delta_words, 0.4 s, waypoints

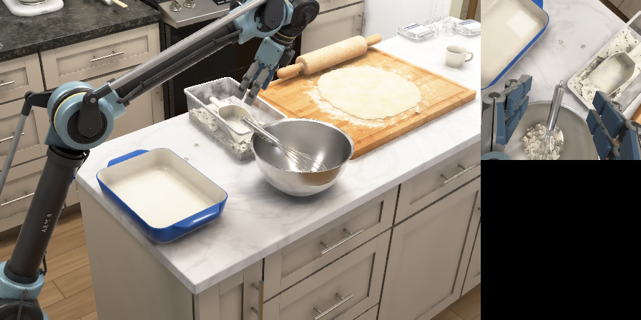R 37 752 1476, -38 91 16, 40 1 92, 83. Camera 1005, 0 55 84, 100 -1 0

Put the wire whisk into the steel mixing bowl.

R right 1 up 43 tipnear 3 tipright 8 open 8
